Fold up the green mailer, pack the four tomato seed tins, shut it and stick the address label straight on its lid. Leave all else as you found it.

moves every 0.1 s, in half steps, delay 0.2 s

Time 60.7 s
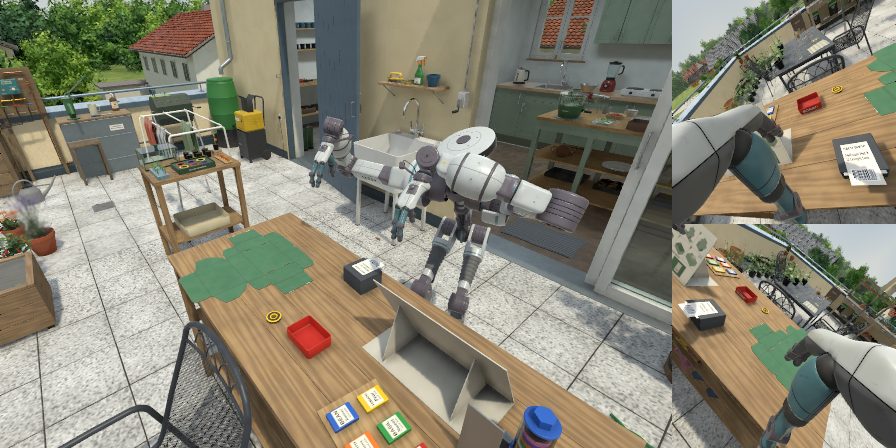C529 R485659643500600501444501417119t521486652i530630654m506630655e516680748 L561657524499600500555500584119t521514652i530370654m506370654e675628493

hold
R500498500 L500498500
R500490500e494500494 L500490502e492508496
R500482502e490498488 L500480502e488514492
R500472502e490490488 L500472500e486506495
R500466500e490480490 L500466500e488494498
R502458500e488472488 L500458502e488486500
R502452502e487468486 L500452502498500500500e488484500
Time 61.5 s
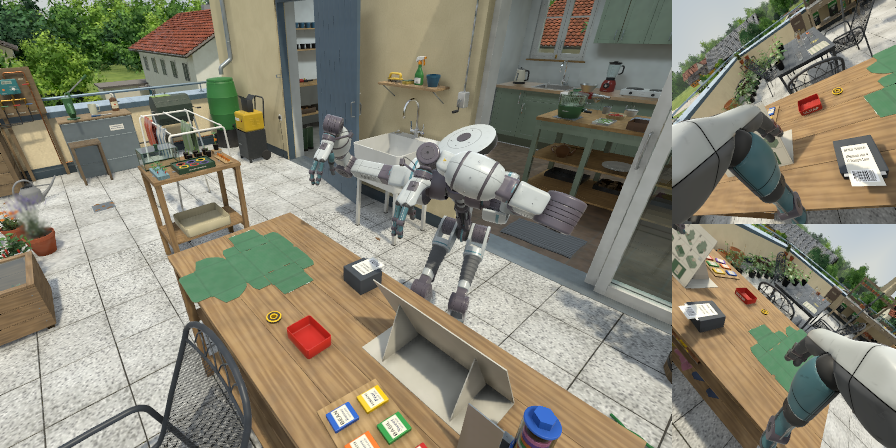C529 R485656644501600500444501417119t521486652i530630654m506630655e514679746 L561653524499600500555500584119t521514652i530370654m506370654e673629492

R500442500e485460487 L500444500e488476502
R500446500e490458490 L500446500e492472502
R500452500e494460492 L500450500e494470504
R500452500e494462494 L500454500e494470504
R500456500e496462496 L500456502e496470504
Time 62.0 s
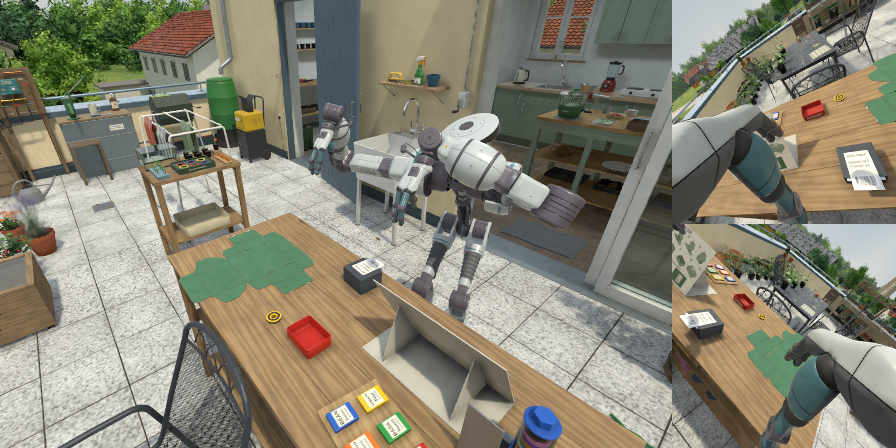C529 R485642644501600500444500417119t521486652i530630654m506630655e511669742 L561640525499600500555501584119t521514652i530370654m506370654e670624492

R500460500500500502500e498466498 L500460500e498472504
R500466500e498470498 L500464500e498474502
R500456500e496464496 L500458500e496472504
R500462500e498466498 L500462500e498472504
R500464500e498468498 L500464500e498474504
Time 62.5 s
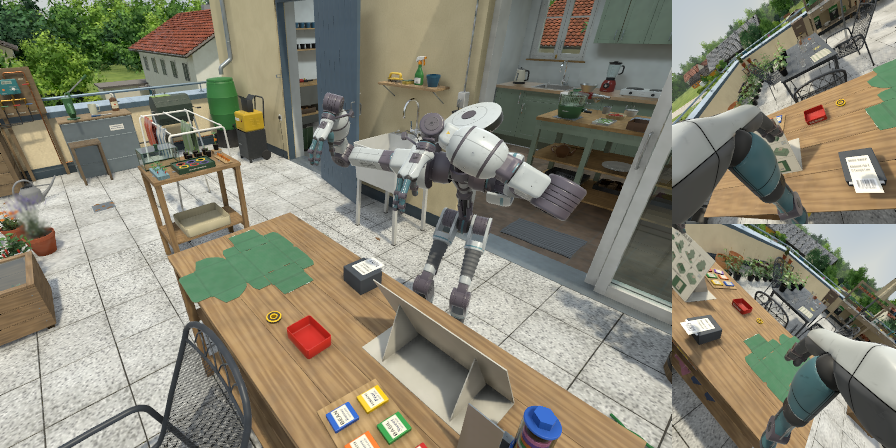C529 R485631644500600500444500417119t521486652i530630654m506630655e510660741 L561629525499600500555501583119t521514652i530370654m506370654e669616493

R500466500498500500500e498470498 L500466500e500472502
R502460500e500466498 L500460502e500468504
R502456502e500460500 L500454502e500464506
R502458502e498460498 L500458502498500502500e498468506
R500466500e500466500 L500466500e500472504
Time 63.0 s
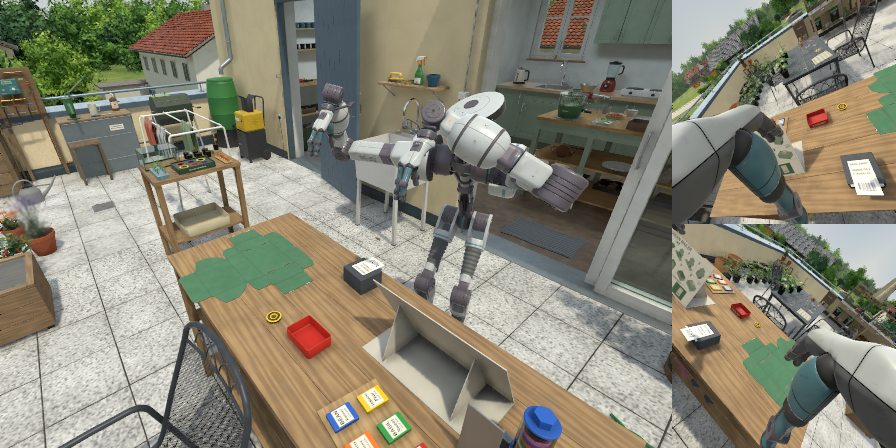C529 R485621644500600499444499417119t521486652i530630654m506630655e509651740 L561618525499600500555501584119t521514652i530370654m506370654e669608495

R500458500e500460498 L500458500e500466506
R500450500e500452500 L500448502e500458510
R500450502e502450502 L500450502e502456510
R500450502e502452504 L502450502e504458512
R500450502e502450504 L502448500e505456514
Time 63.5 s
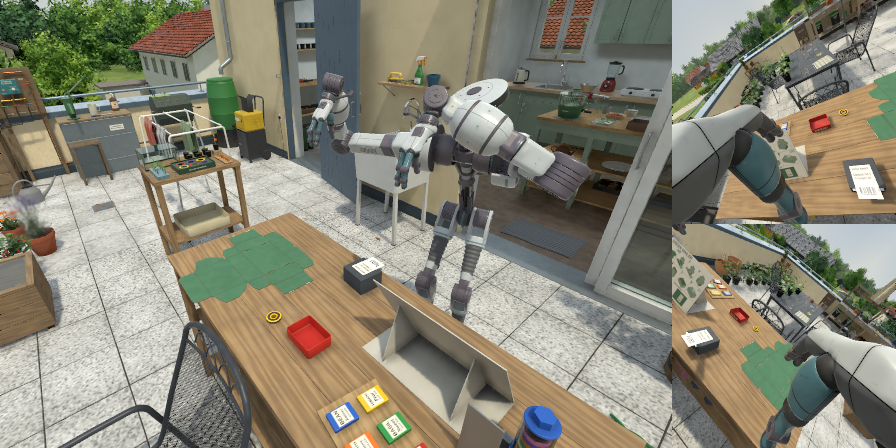C529 R485610644500600499444499417119t521486652i530630654m506630655e509640740 L561607525498600499555502584119t521514652i530370654m506370654e669599496

R502450502e504450506 L500450500e507456514
R502454502e506452508 L500456500e507458516
R500454500498500502500e506450510 L500456502e509460518
R500454500e506450510 L500454502e509460520
R500460500e506452510 L500460500e509466522
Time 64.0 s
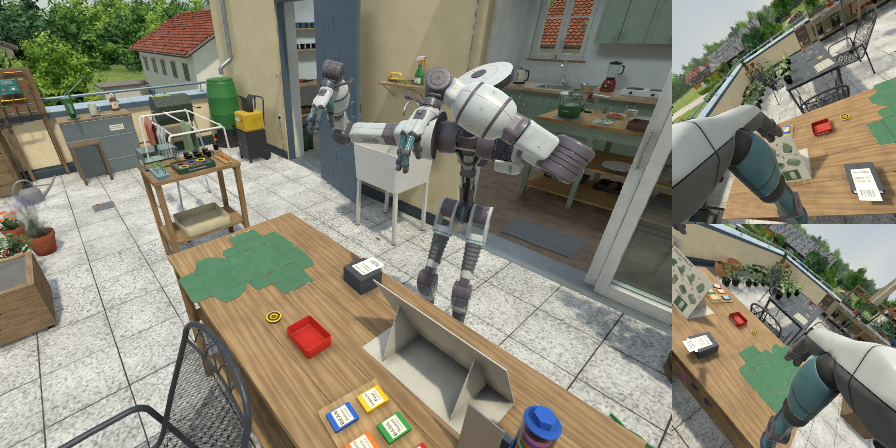C529 R485596645500600499444499417119t521486652i530630654m506630655e510624742 L561592525499600499555502584119t521514652i530370654m506370654e670585501

R500464500500500500500e506452512 L500466498e511472524
R498468498e509452514 L498472498e513474528
R498478498502500500500e509458514 L498484498e511482526
R498490496e506472508 L498496496502500498500e503500518
R496502496502502498500e500490500 L496508494e494518506
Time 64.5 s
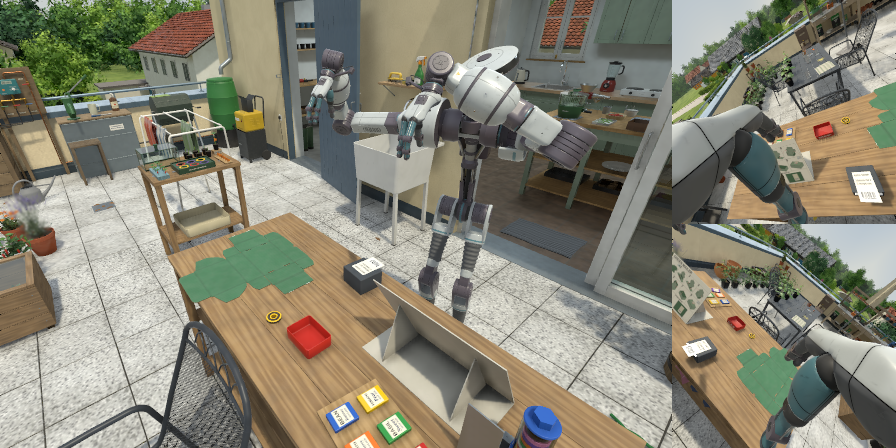C529 R485586644500600499444499417119t521486652i530630654m506630655e511613744 L561583525498600499555502584119t521514652i530370654m506370654e672578506

R496502494 L494506494e492516500
hold
hold
hold
R504496506
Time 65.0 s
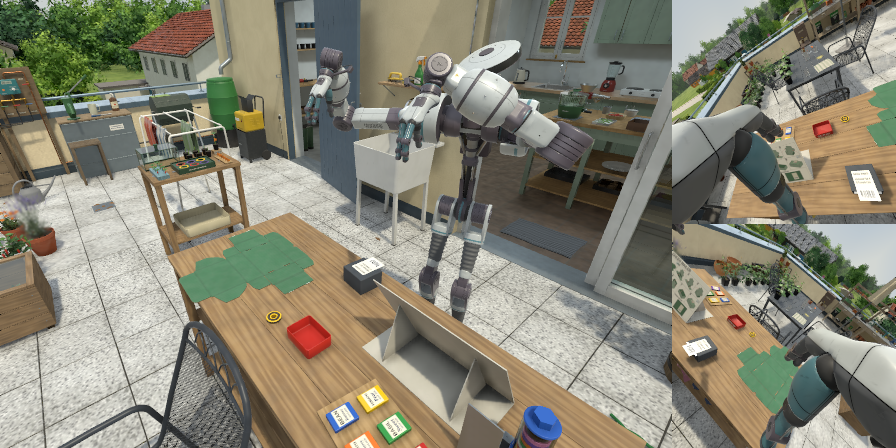C529 R484586643501600501444501417119t521486652i530630654m506630655e512609745 L560585524500600500555500584119t521514652i530370654m506370654e672580508

B500499500
B502496499
B505492497
B507487495
B509483494
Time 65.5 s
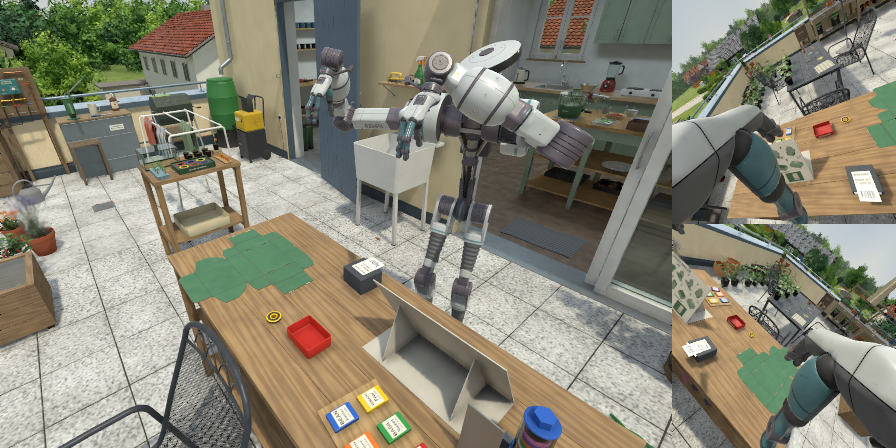C529 R484586644500600500444501417119t521486652i530630654m506630655e511610746 L560584524499600500555500584119t521514652i530370654m506370654e670580508

B511479493
B513475491
B515471490
B517469489
B518467488
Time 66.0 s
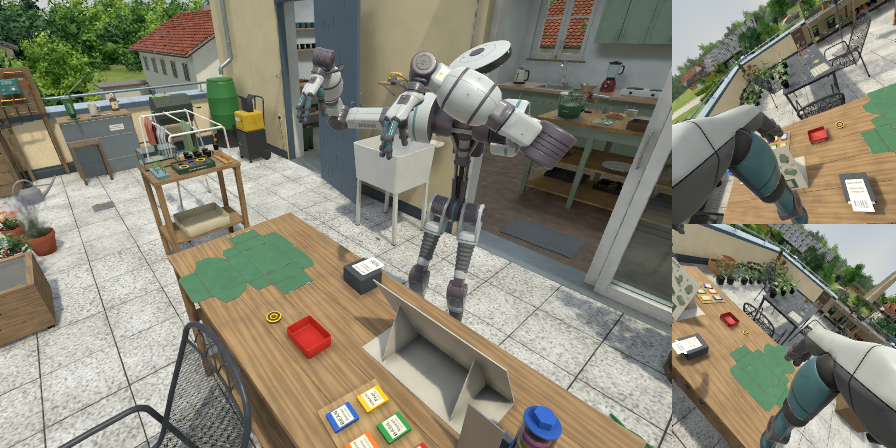C529 R472586650500600500441501419119t521486652i530630654m506630655e500610751 L544584528499600500557500582119t521514652i530370654m506370654e652580510

L498500500 B519464487
B520462487
B521461487
B521461486
B521460486
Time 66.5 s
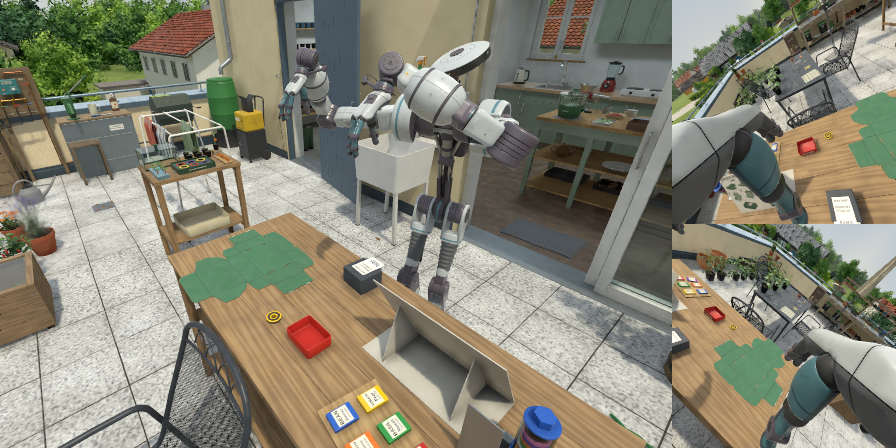C529 R453586659500600500438501421119t521486652i530630654m506630655e487610759 L521584535499600500560500580119t521514652i530370654m506370654e631580512

B521460486
B521461486
B520462486
B519464487
B518466488
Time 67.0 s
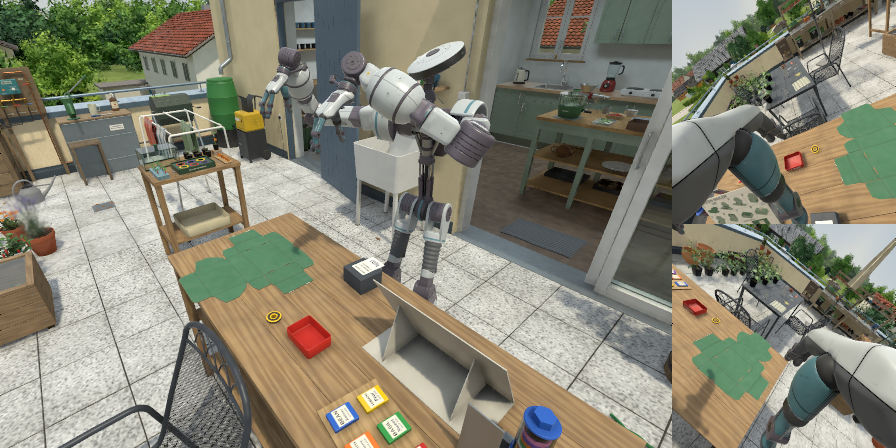C529 R430586672501600500434501425119t521486652i530630654m506630655e470610770 L491584545499600500564500577119t521514652i530370654m506370654e600580516

B517468489
B516471490
B514474491
B512477492
B510481494
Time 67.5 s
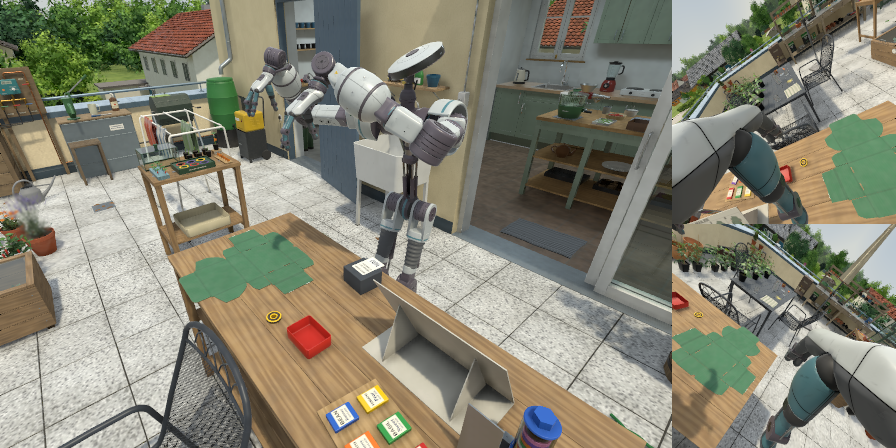C529 R410586685501600500431501428119t521486652i530630654m506630655e453610782 L465584555500600500568500573119t521514652i530370654m506370654e571580521

B507486495
B505490496
B503494498
hold
hold
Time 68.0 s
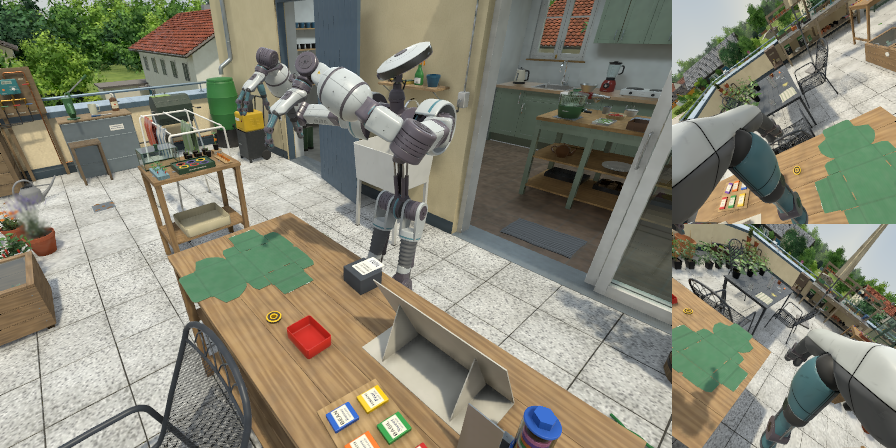C529 R401586691501600500430501429119t521486652i530630654m506630655e448610786 L454584560500600500569500572119t521514652i530370654m506370654e561580524

hold
hold
hold
hold
hold
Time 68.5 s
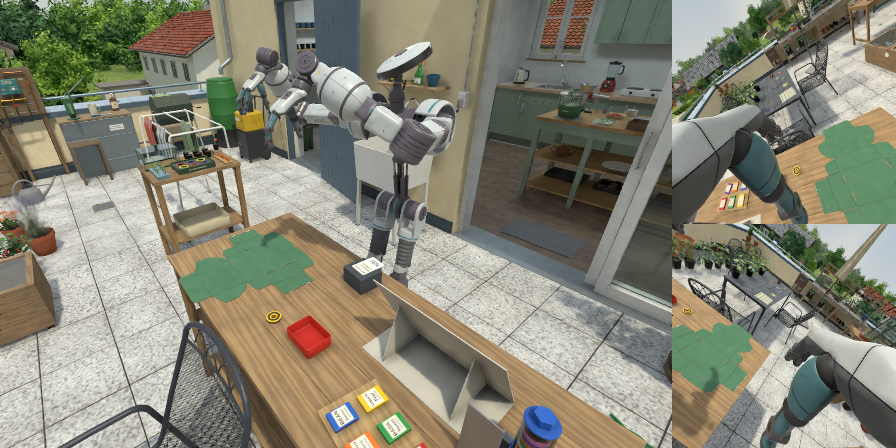C529 R402586691501600500429501429119t521486652i530630654m506630655e447610786 L455584560499600500569500572119t521514652i530370654m506370654e561580524

R498504500
R494514498500498498500
R486526497500494498500
R480540497500492498500e500530494
R474552493500490496500e500540492
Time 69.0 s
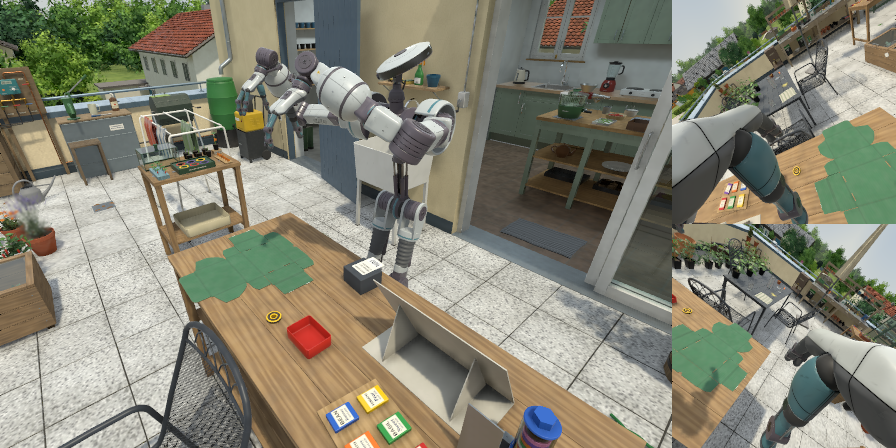C529 R401587691501600500430501429119t521486652i530630654m506630655e447611786 L454584560499600500569500572119t521514652i530370654m506370654e561580524

R470566489502488496500e497546486
R467576483502486496500e499554486
R467592477500482496500e499560480
R467600467500480494500e497566474
R468608457500478496500e497570468
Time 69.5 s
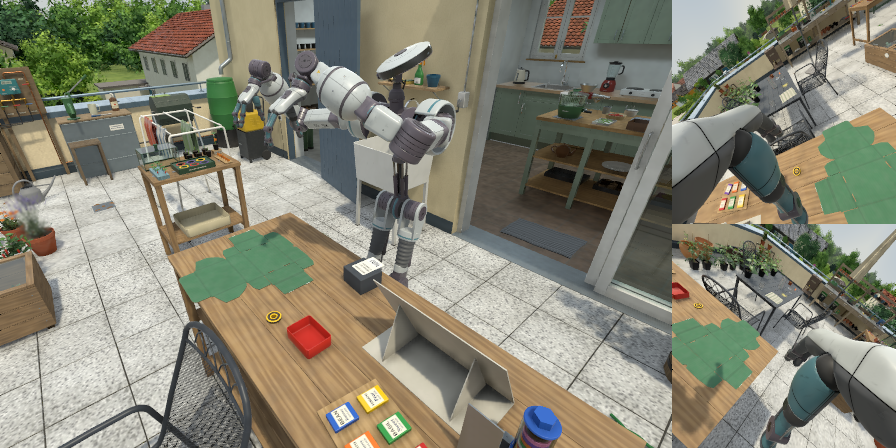C529 R394604688505600502439504421119t521486652i530630654m506630655e447624782 L454584560500600500569500572119t521514652i530370654m506370654e561580524

R474618447500474496500e494572460
R481624435498470498500e496578454
R487626422498468498500e494578446
R494626410498468500500e494576440
R506626400498466502500e493572434
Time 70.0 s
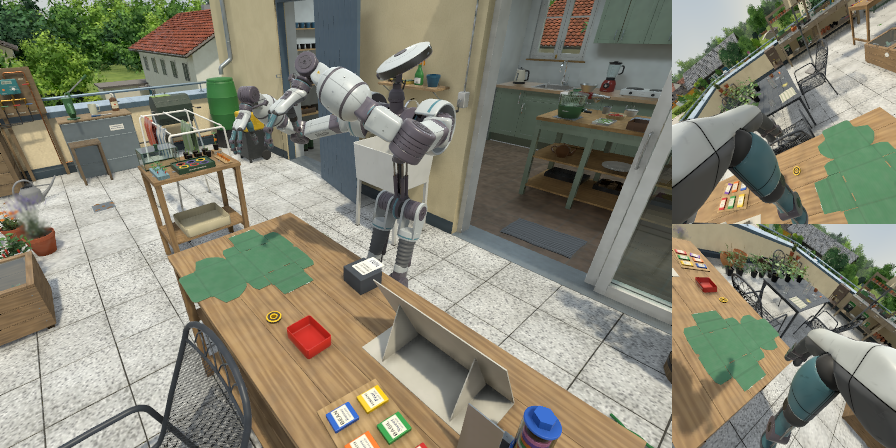C529 R388631677508600503457506410119t521486652i530630654m506630655e446638775 L454584560499600500569500572119t521514652i530370654m506370654e561580524

R516622389496464502500e493568430
R523614383496462504500e493562426
R531606381496462506500
R539596380494462508500
R545588382494462508500e495544424
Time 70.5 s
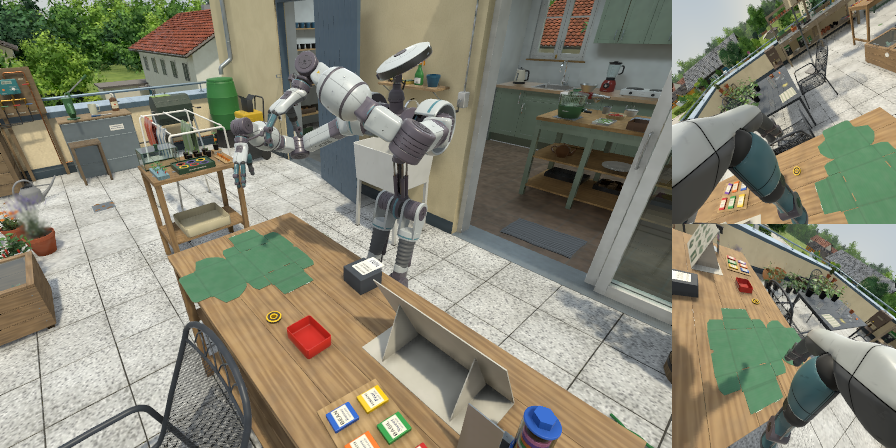C529 R391666647506600504491504400119t521486652i530630654m506630655e443659753 L454584560500600500569500572119t521514652i530370654m506370654e560580524

R550578386496464508500e495534428
R548566394496468508500e495528432
R548556406494470508500e498524438
R547550418494474508500e500522448
R541538430496478506500e498516454
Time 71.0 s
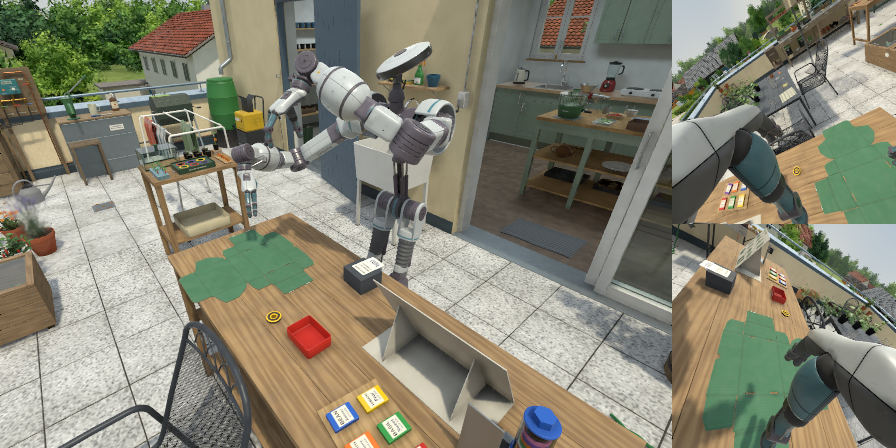C529 R402686620499600502521502402119t521486652i530630654m506630655e442666736 L454583560499600500569501572119t521514652i530370654m506370654e561580524

R534528445496482506500e499510462
R524520459496486504500e499508472
R517512473498490502500e501506482
R508506488e500502492
hold
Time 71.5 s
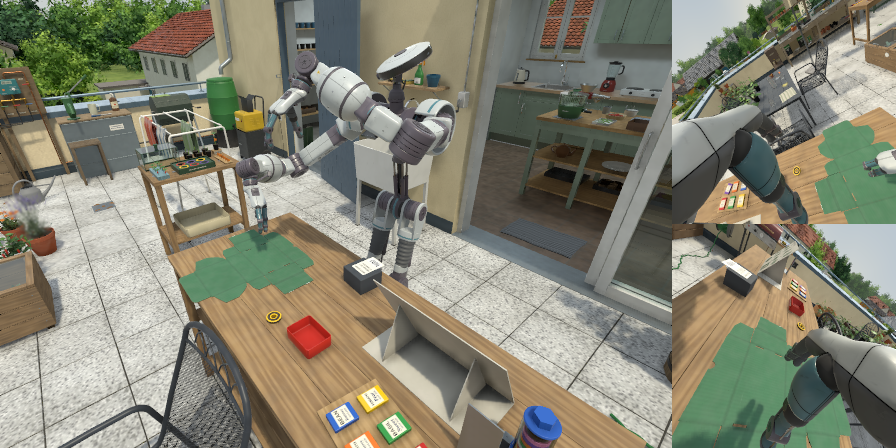C529 R412696602493600498540501408119t521486652i530630654m506630655e442671724 L454584560499600500569500572119t521514652i530370654m506370654e560580524

hold
hold
R500500500
Lm500501500
Li498500500m500518500
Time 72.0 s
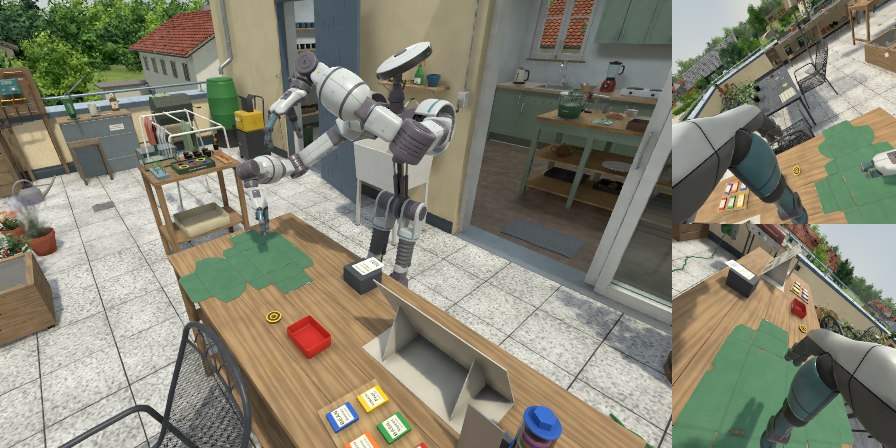C529 R413696601493600498541501409119t521486652i530630654m506630655e441670724 L454584560499600500569500572119t521514652i530370654m506370654e561580524

Li495500500m501556481
Li493500499m502565457
Li494500499m502548444
Lm502519460
hold
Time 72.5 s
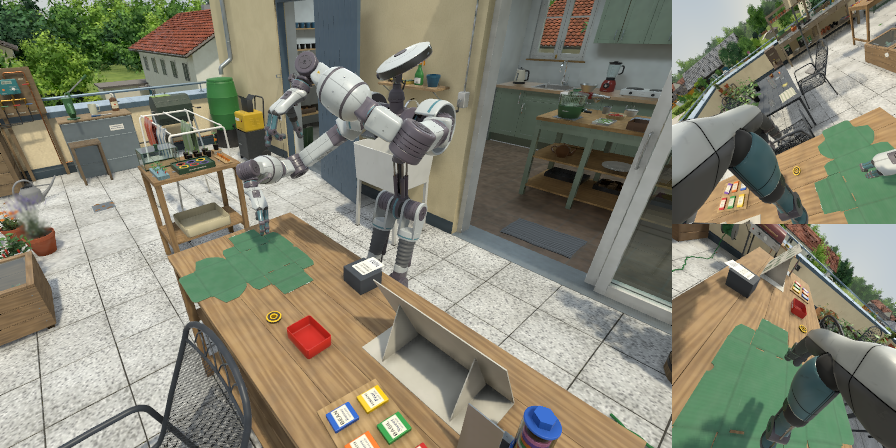C529 R413696601493600498541501409119t521486652i530630654m506630655e441670724 L454584560499600500569500572090t521514652i524371653m507435622e561580524

hold
hold
hold
Ri498500500m500490500
Ri496500500m500463493
Ri493500499m501436468
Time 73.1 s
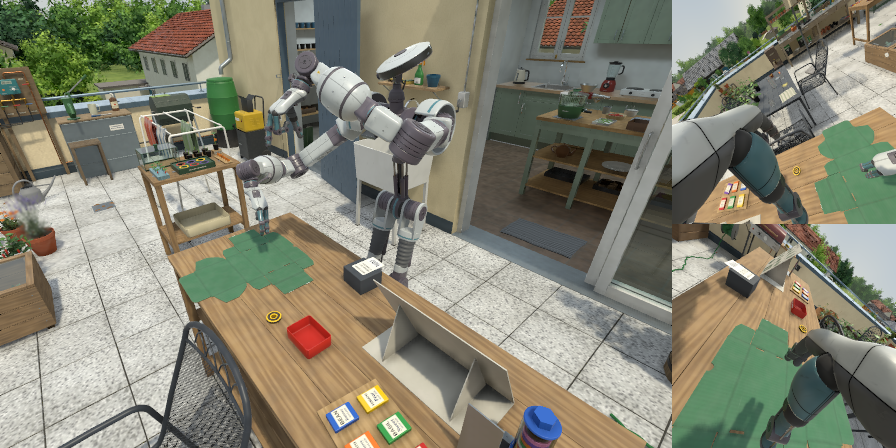C529 R413696601493600498541501409119t521486652i530630654m506630655e441670724 L454584560499600500569500572085t522514652i522371653m508445594e561580524

Ri494500499m502441450
Rm503467450
hold
hold
hold
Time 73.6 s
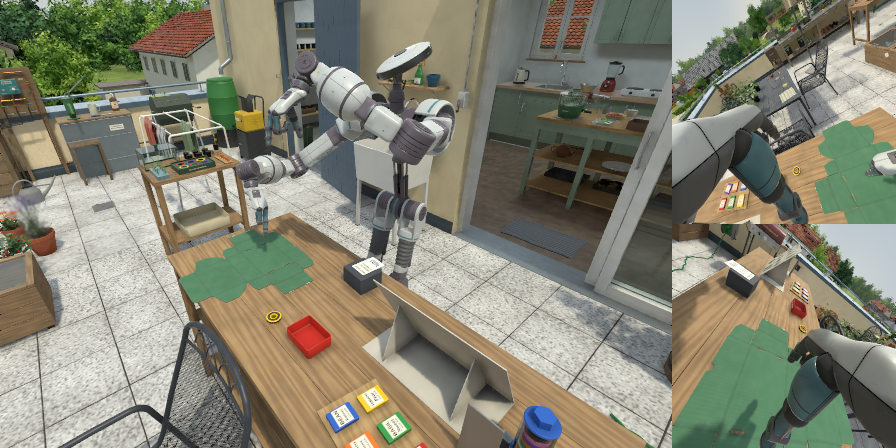C529 R413696601493600498541501409085t521486652i522629653m508555599e441670724 L454584560499600500569500572085t522514652i522371653m508445594e561580524

hold
R500512500t500502501i499490502 L490542492500512500500t500498501i500509502e526502487
R500522500t500505501i500487502 L481584485500522502500t500495501i500513502e539526478
R502530500t500509501i500486501 L477608479500528502500t500491501i500514501e537558477
R500526496t500511501i500489500 L477604479500530504500t500489501i500511500e529570481
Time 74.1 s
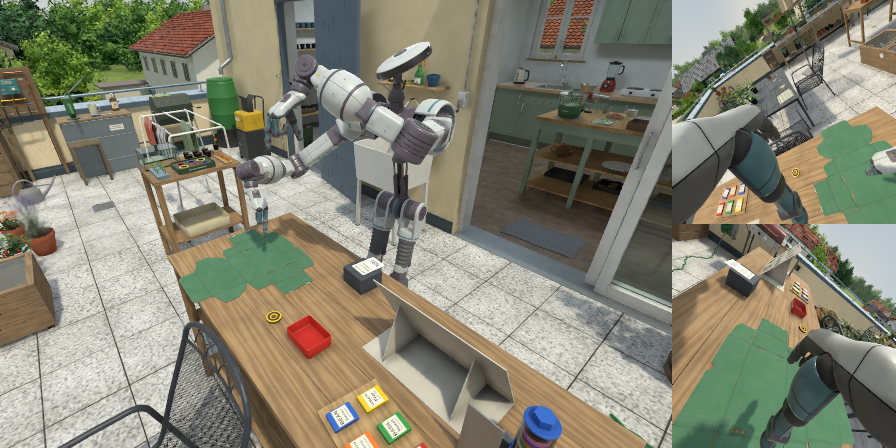C529 R413699601494600498541501409079t522488652i521620654m508554594e442671724 L452592559499600499574501567079t522512652i522379654m508445593e564582522

R498528498t500511501i500495500 L475604481500530504500t500489501i500510500e527578485
R500532502i500495500 L475606483502528504500i500510497e522592489
R500528502498500502500t500504498i500495500 L475602483502528504500t499496499i500511492
R500528500t500506499 L475602481500528504500t500494499i502510486
R500528500t500501500 L477604481500528504500t500491499i503509484
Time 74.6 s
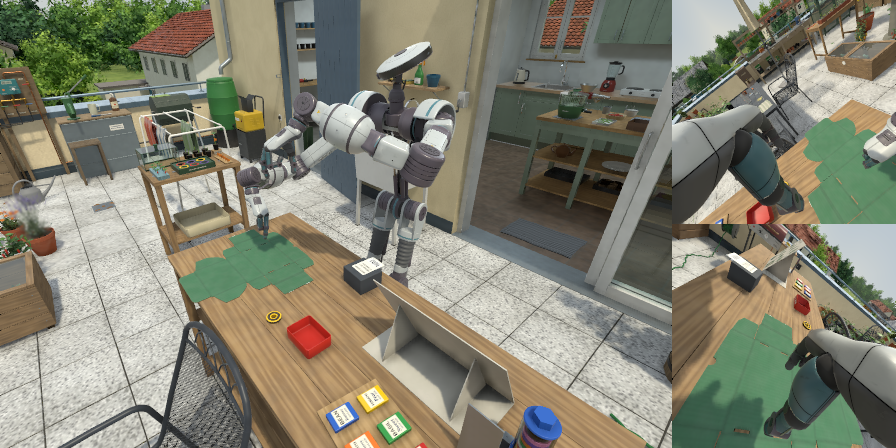C529 R413705601493600498541501409059t522502654i522609654m508554594e444673724 L446616554497600500588503548057t522498654i522397652m508445593e569598519

R500528500t500507500i501492500m501500498 L477604481500528504500t500492498i501503492
R500530500t500502500i500499500m500500499 L475604481500528504500t501491493i501502496e520558499
R500528500t500504500i500502500 L475604481500528504500t502489485e518554501
R500528500i499504500 L475604481500528504500t502489482e514554505
R500526500 L475602481500528504500t500490495i500505498m500500498e510554510
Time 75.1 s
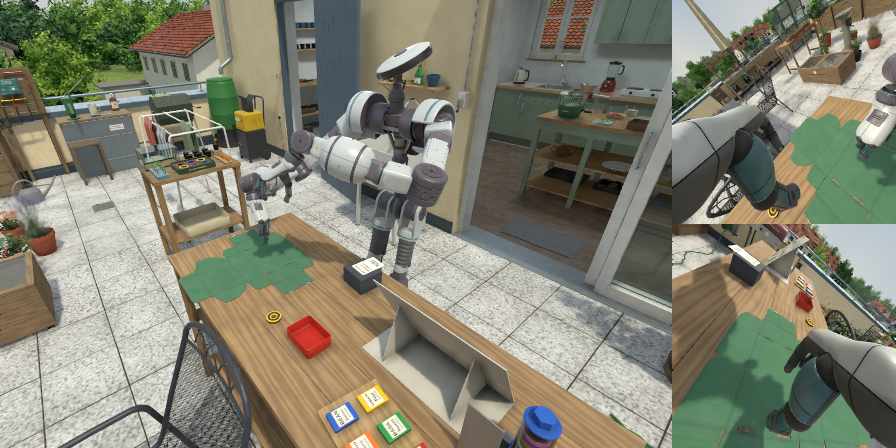C529 R413713601493600497541500409050t522509653i522604654m508554592e446676725 L439645548495600501598505521035t523482646i525408636m508445593e575618519

R500524500 L475602481500528504500t499504505i500500499m500500499e504550512
R500522500 L477604481500528504500t500501497i500499500e500550512
R500516500 L475604481500528504500t500498497i500502500e495548514
R500510500 L475602479500528504500t501490495i501508498m500501496
R498508500 L475600481500528504500t501500496i500499500m500500501
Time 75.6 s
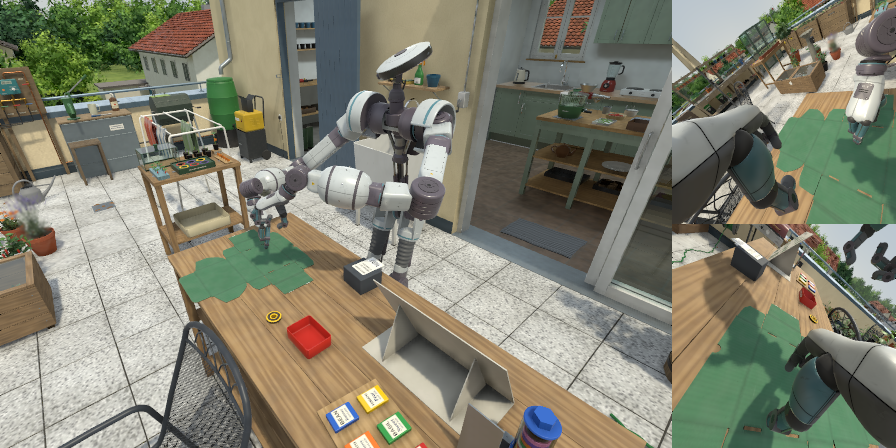C529 R413719601493600497541500409050t522510653i521605654m508554593e447677725 L433669544493600502600507498029t524477638i525409635m508445592e575628521

R500510500 L475602481500528504500
R500510500 L475602481498528504500t500504498
R500508500 L475600479498528504500
R500506500 L475600481498526504500
R500506500 L475602481498526504500e452542544
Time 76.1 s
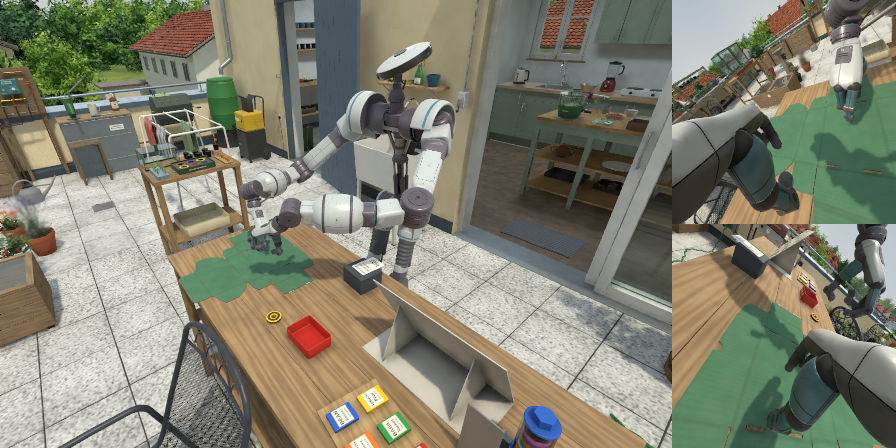C529 R413721601493600497541500409050t522510653i521605654m508554593e448678725 L426699538490599504595510470028t524475633i525409635m508445593e567643529

R500506500 L479604485498522502500e450538546
R498504500 L483596485498518502500e452534546
R500504500 L492576492
R500504500 L496548496498504500500
R500502500 L498524498
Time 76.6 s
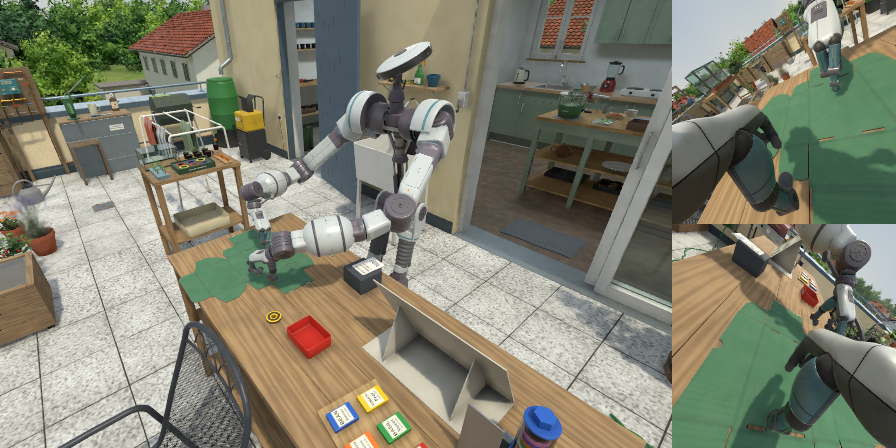C529 R413723601493600497541500409050t522510653i521605654m508554593e449679725 L421724535490599507588512453028t524475633i525409635m508445593e556654541

R500504500 L502518500
L502512502
R500502500
hold
hold
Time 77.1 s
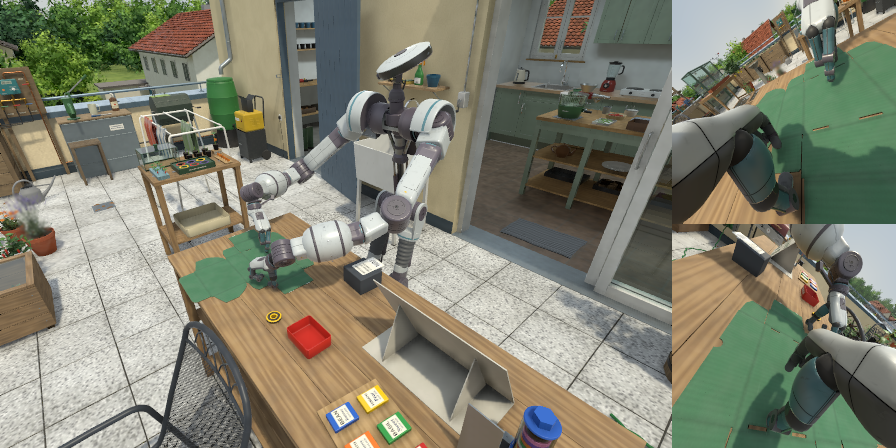C529 R413724601493600497541500409050t522510653i521605654m508554593e449679725 L422729535490599506587512453028t524475633i525409635m508445593e554655543

hold
R500506500
R500512500
R500516500
R500514500
R500512500
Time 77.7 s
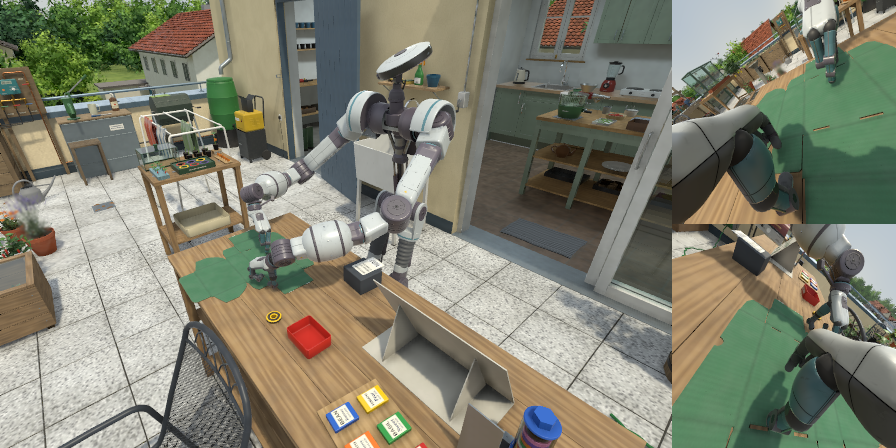C529 R413725601493600497541500409050t522510653i521605654m508554593e449679725 L421728535490599506587512453028t524475633i525409635m508445593e554655542

R500512500
R500508500
hold
hold
R500504500 L498502500
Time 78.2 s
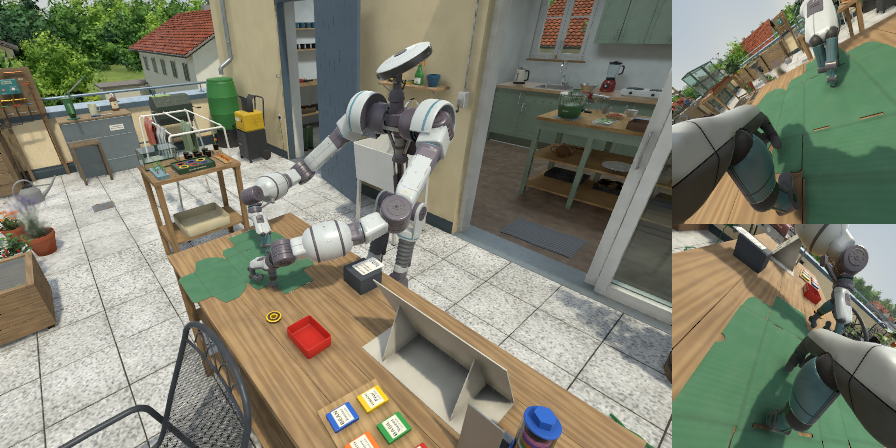C529 R413728601493600497541500409050t522510653i521605654m508554593e450680725 L421728535490599506587512453028t524475633i525409635m508445593e554655542

R500508500 L498506500
R500510500 L500510500
R500514500 L500512500
R500518500 L498510500
R500522500t500501500 L498510500
R498526500i501501501 L498510498
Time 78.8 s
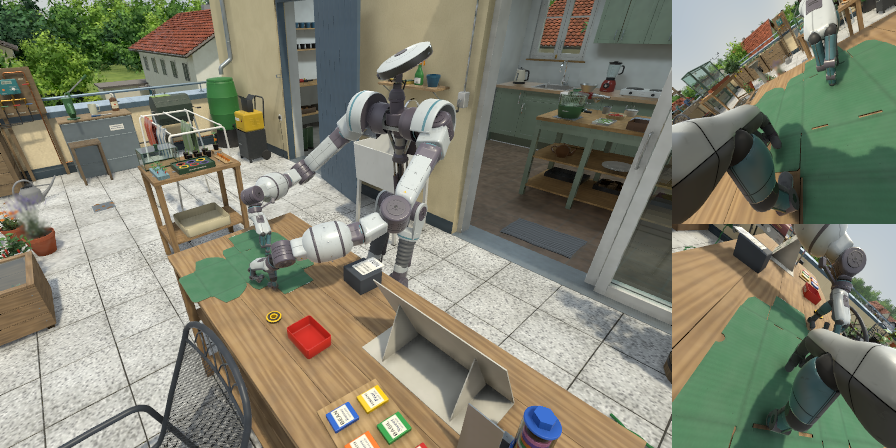C529 R413728601493600497541500409050t522509653i521605654m508554593e450680725 L422730535490599506587512453028t524475633i525409635m508445593e554656543

R498530500t500502500 L496510498
Ri501502501 L498504498
hold
Rt500503500 L496502496
hold
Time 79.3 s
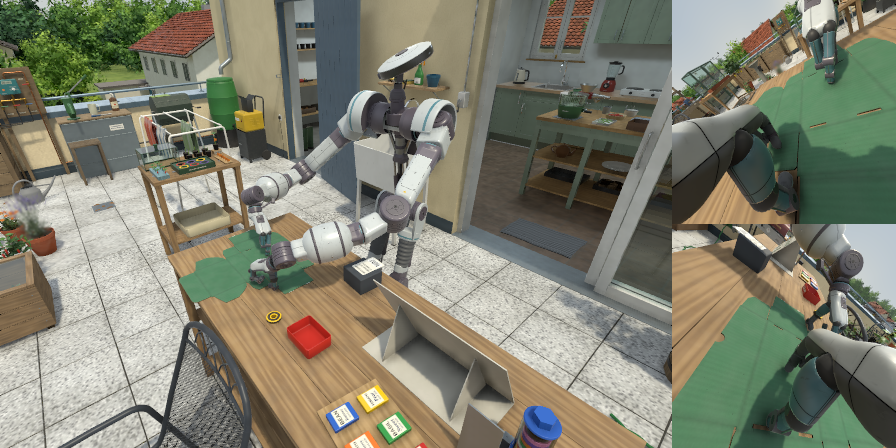C529 R413728601493600496541499409050t521509653i521605655m508554593e450680724 L422731535490599506587512453027t523475633i525409635m508445593e553656544

Ri501503500 Lt501501501
hold
Rt500504501 L494502496t501501502
L490504498500500502500
L486504501
Rt500504500 L484506505500500502500
Ri502503500 L482506509
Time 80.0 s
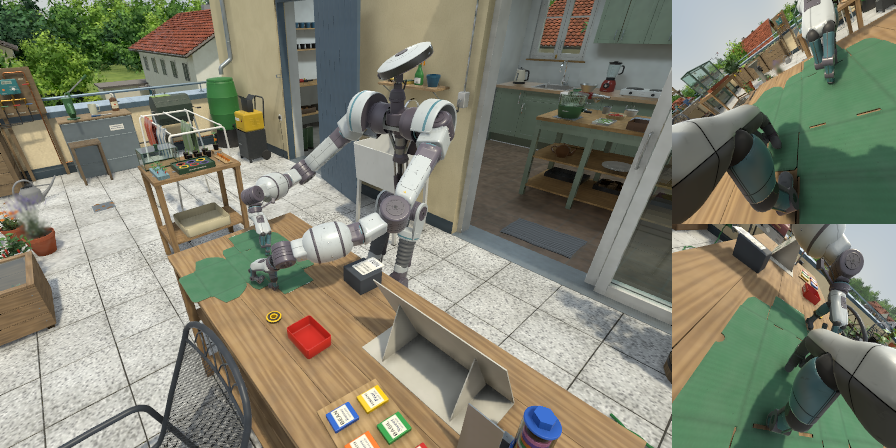C529 R413728601492600496541500409050t521509653i521605655m508554593e450680724 L421731535489599506587512453028t524475634i525409635m508445593e553656545

L484506509
L488506508
L488508506t500499500
Rt500505500
Ri501504500 Lt501498499
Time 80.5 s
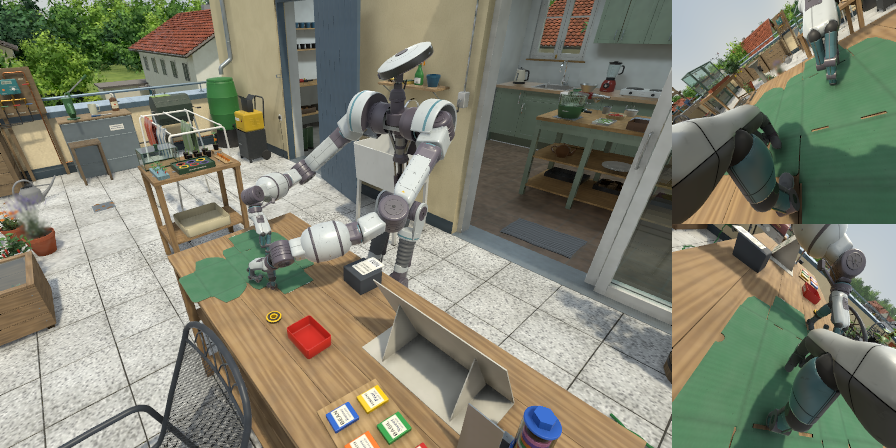C529 R413728601492600496541500409050t521509653i521605654m508554593e450680724 L420731537489599505587512453029t524477634i525409635m508445593e552656545

hold
L488506504
Rt500505500 L488500504t501497499
L486490505502498502500
L484478507
Rt499506501i501503501 L484468511t501496498
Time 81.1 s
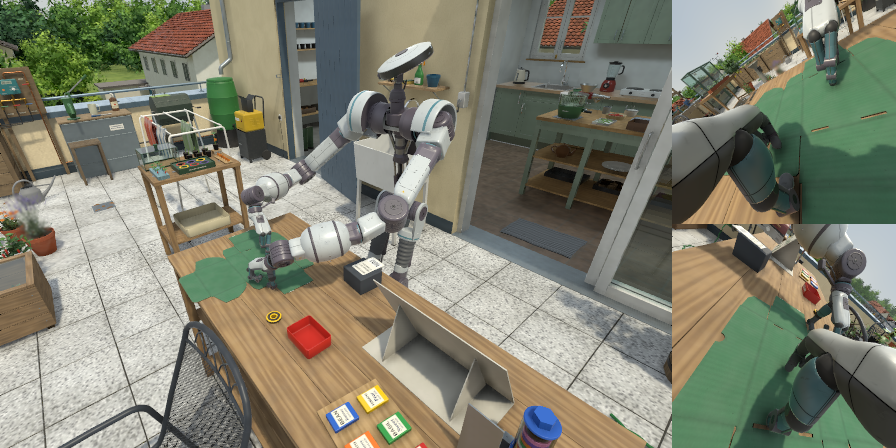C529 R413728601492600497541500409050t522509653i521606654m508554593e450680724 L420731537489599505587512453029t524477634i525409635m508445593e551656545

L483460517
L479458525t502496497
L473460533
Rt499503500i501501500 L468468539e484480501
Rt500505500i501496500m501500499 L462478544
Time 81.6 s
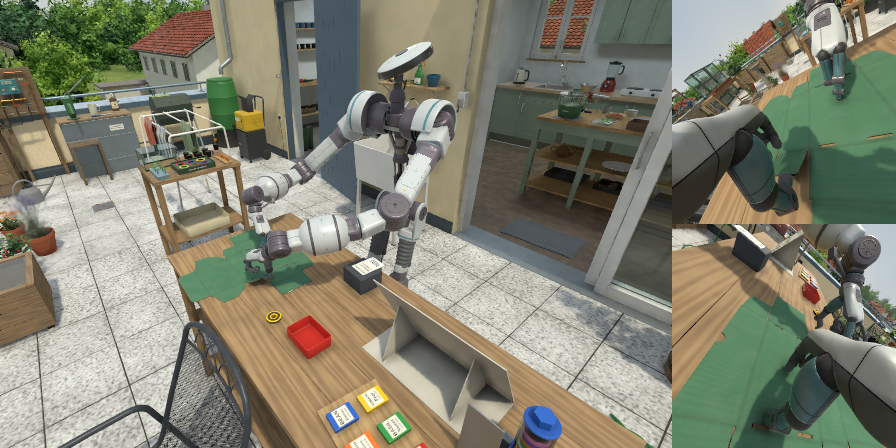C529 R413728601492600497540500409050t522509654i521606655m508554593e450680724 L417720539489599505588513453027t523475633i525409635m508445593e552653543

Rt500509500i501491500m501500496 L460488546t502500501
Rt500511500i501489500 L462500546500500500500
Rt500510500i501491500m500500496 L462510544t501502503
Rt500509500i502493500m500500496 L462520542t500503503
Rt500508499i502494500m500500496 L465530537t500504504
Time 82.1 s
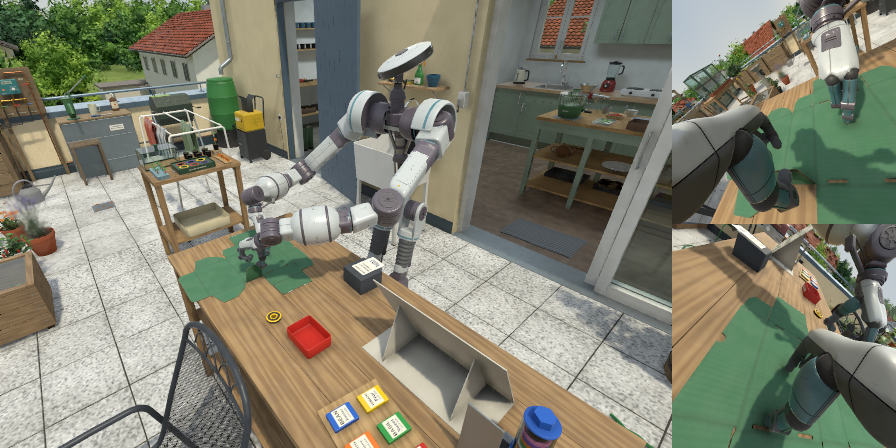C529 R413728600492600497541500409050t522509654i520605654m509554589e450680724 L409714550489599506588512453024t525472630i525409635m508445593e546649545

Rt500506500i501496501m500500496 L469538533t499505504
Rt500504500i501497501m500501497 L471534529t499504502
Rt500502500i501498500m500501500 L479518517t499502501
Ri501499500m500500502 L490510506t499501500
Rt500501500i501500500m500499504
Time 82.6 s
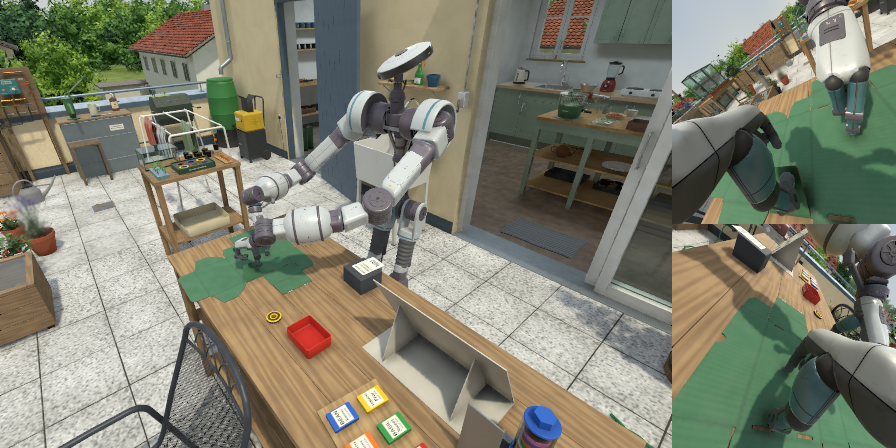C529 R413728600492600496541500409048t522511653i520604655m509555583e450680724 L401720559489599506588512453029t525477635i525409635m508445593e537652554

Rm500499504 Lt499499499
Rm500500503
Rm500500503
Rt499500500 L496508500t500499499
L494510498
Ri501500500m500500501 L494510498t500499499
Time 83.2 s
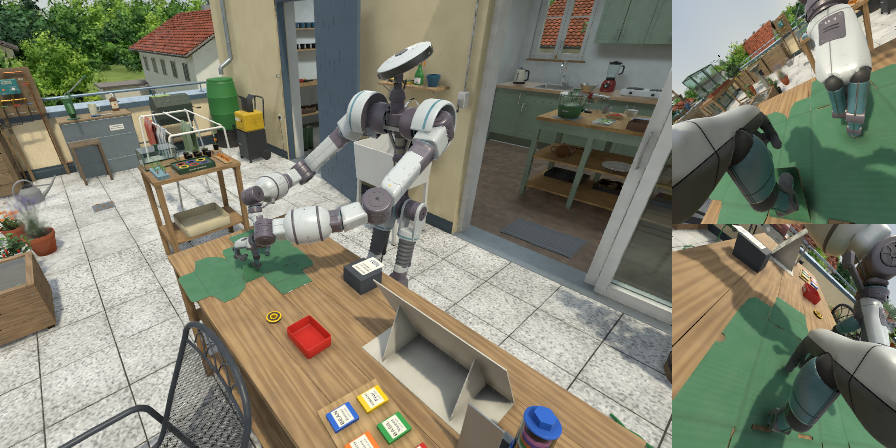C529 R413728600492600496541500409048t522511653i521604654m509554589e450680724 L401720559489599505588513453029t524476634i525409635m508445593e538652554

hold
Rm500500501
hold
L498504498
L511480484t501499500e519488473
L531452465502500500500e544480448
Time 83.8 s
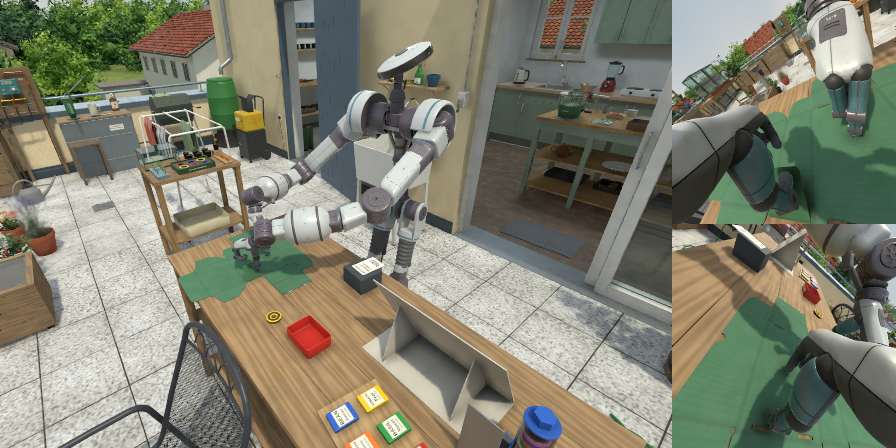C529 R413728600492600497541500409048t522511653i521604654m509554591e450680724 L400721559489599506588513453028t524475633i525409635m508445593e537652554

L559444462502502502500e569486433
L579460479504506500500e588500435
L592484498504508500500t500501500e596512440
L597502512502508500500e596516450
L597516520502508498500e595518460
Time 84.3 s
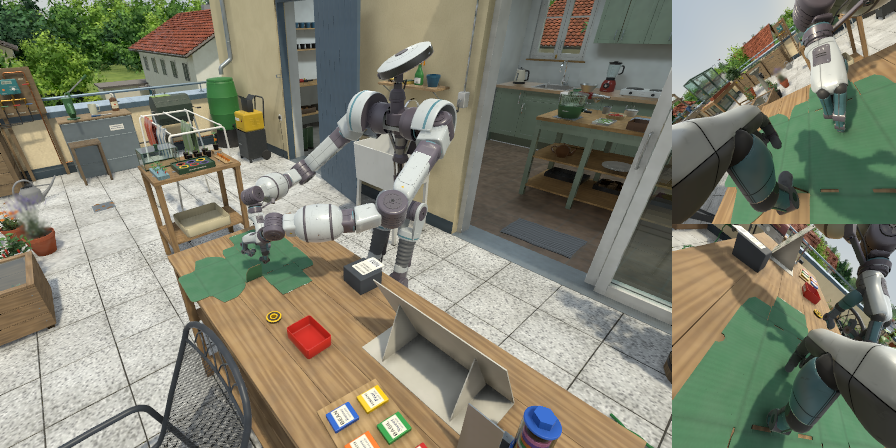C529 R413728600492600497541500409048t522511653i521604654m509554591e450680724 L417710554487599506586514451027t525475633i525409635m508445593e555650539

L597522524502508498500e589518469
L595532526502510498500
L591536526502510498500
L587540529502508496500
L585546531502508496500
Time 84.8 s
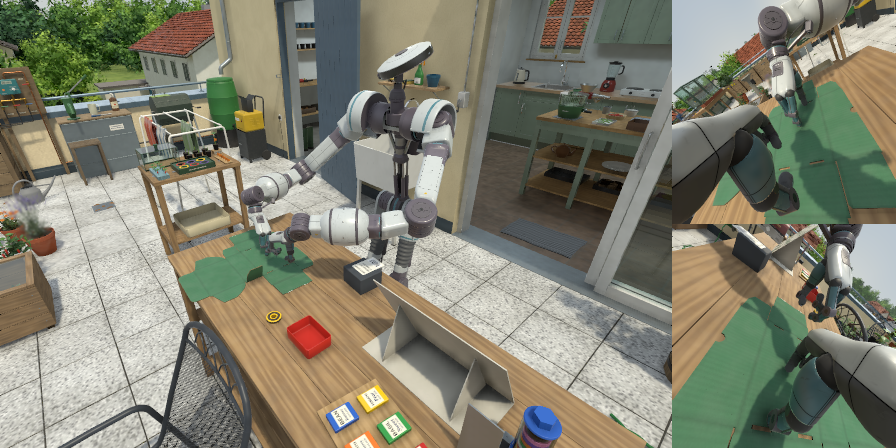C529 R413728600492600497541500409048t522511653i521604654m509554591e450680724 L442715560488599507582514445028t524475633i525409635m508445593e579655531

L579556527502508496500e564518496
L567566523502508496500e554520500
L541560514e532520505
L514546507e512516508
L498526498
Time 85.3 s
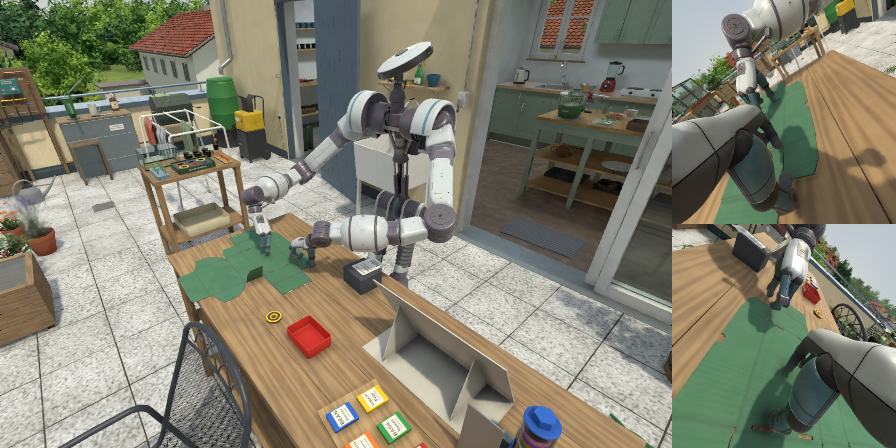C529 R413728600492600497541500409048t522511653i521604654m509554591e450680724 L461728567490599508579513440028t524475633i525409635m508445593e594661531

L496518498500500500500
L494512502
L492510506
L488510510t500500501
L488510512t500500502
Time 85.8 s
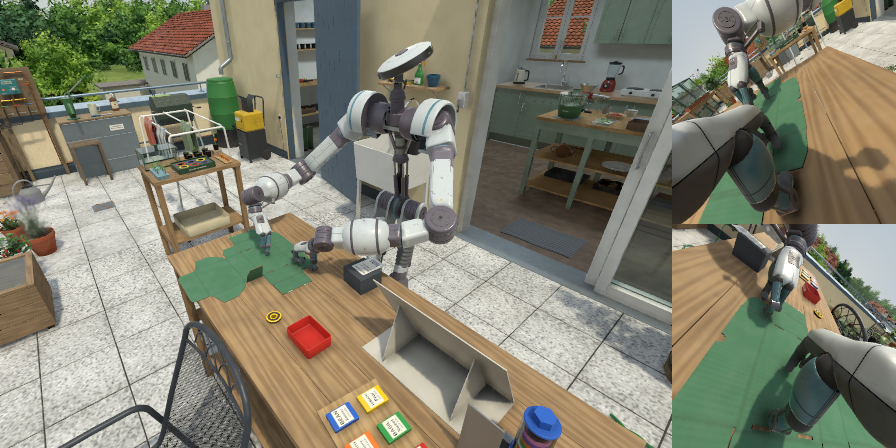C529 R413728600492600497541500409048t522511653i521604654m509554591e450680724 L461731567490599507579512440028t524475632i525409635m508445593e594661532

L488510512
L488510512
L488512512t500500501
hold
hold
